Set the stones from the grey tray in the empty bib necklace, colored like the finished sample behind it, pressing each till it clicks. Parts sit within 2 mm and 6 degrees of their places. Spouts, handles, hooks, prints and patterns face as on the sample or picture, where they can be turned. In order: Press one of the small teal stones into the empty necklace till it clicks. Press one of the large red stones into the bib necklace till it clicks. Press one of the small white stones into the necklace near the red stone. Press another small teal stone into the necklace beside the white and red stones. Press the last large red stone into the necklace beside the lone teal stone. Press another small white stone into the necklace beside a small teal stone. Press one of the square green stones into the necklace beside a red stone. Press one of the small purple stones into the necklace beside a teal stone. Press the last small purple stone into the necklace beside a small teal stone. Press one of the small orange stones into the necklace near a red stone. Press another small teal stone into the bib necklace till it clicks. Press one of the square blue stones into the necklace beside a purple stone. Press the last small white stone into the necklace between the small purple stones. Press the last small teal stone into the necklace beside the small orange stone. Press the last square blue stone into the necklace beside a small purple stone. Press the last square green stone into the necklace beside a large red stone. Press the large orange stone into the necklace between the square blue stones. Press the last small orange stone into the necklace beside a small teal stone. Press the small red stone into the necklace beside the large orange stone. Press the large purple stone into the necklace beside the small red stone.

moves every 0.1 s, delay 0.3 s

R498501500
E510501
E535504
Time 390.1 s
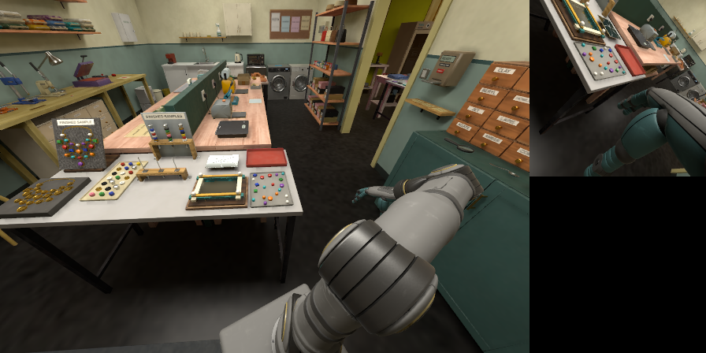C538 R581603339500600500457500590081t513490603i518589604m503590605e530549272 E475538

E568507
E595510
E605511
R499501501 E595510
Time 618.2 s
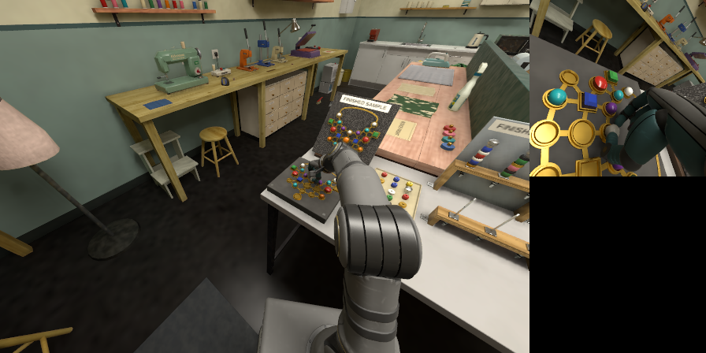C542 R550621379500600500481500598005t515525591i515549592m506538553e538554277 E508542

R500514497t502514493i501486492
R498513497t501516492i499484490
Rt501518491i500482489
Rt503520490i502480487
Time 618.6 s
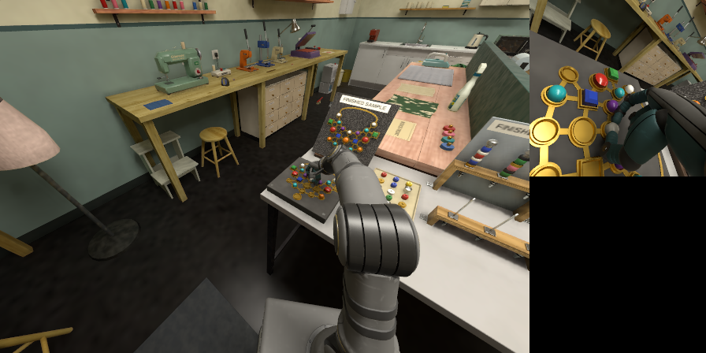C542 R550622380499600501482499598005t515526590i519549592m506538553e538554279 E508542

Rt504521489i504478485
R501509498t502511496i502488494
R501503498t500500499i500499500
R500500498t499499500i500501500
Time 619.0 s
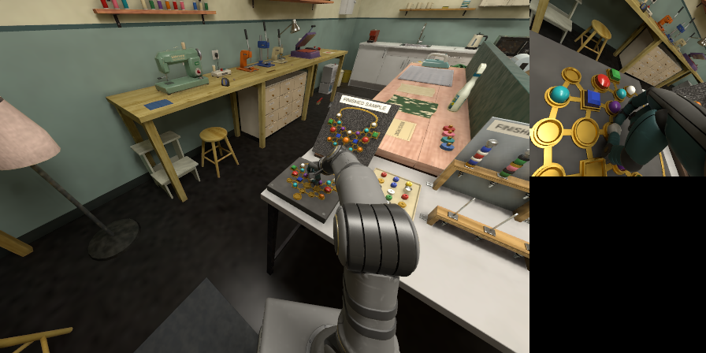C542 R550622380500600501481499598005t514526589i516550592m506538553e538554279 E508542

R499497498t499498500i499502500
R500495497t499497500i500503500
R500492497t499497501i500503500
R501487492t500497501i499506500m500499503
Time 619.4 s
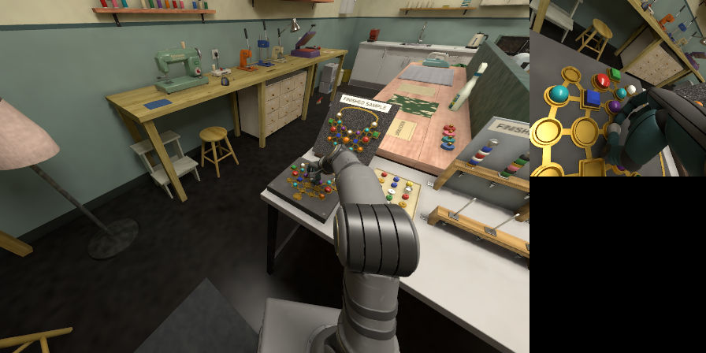C542 R550621379500600500481500598007t514525589i516551592m506538553e538554278 E508542

R503482486i498505500m500499506
R506478474500499500500m500499506
R508477462m500500505
R509477453500499500500m500500504
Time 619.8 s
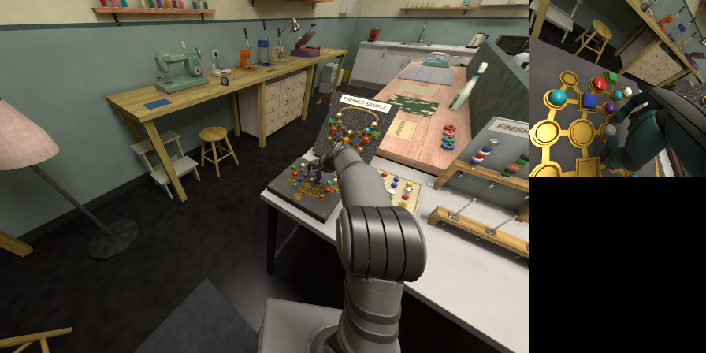C542 R551616376500600500481500598013t513521590i515557592m506537557e539552275 E508542

R511478448500499500500
R511480448t501500501
R511482450499499500500
R510485456499499500500
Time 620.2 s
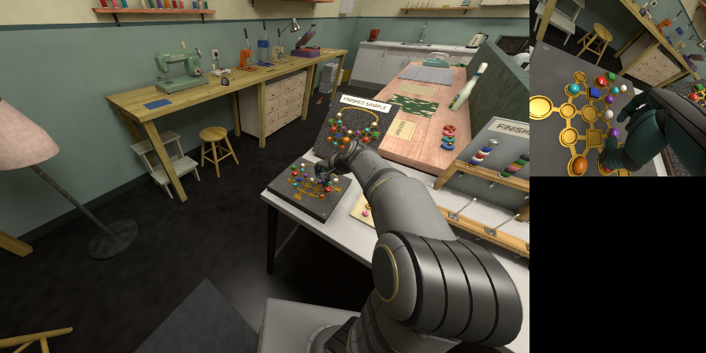C542 R554609362500600501479499598013t513521590i514557592m506536562e548548258 E508542

R508487463499499500500e514504476
R505491474e509503487
hold
hold
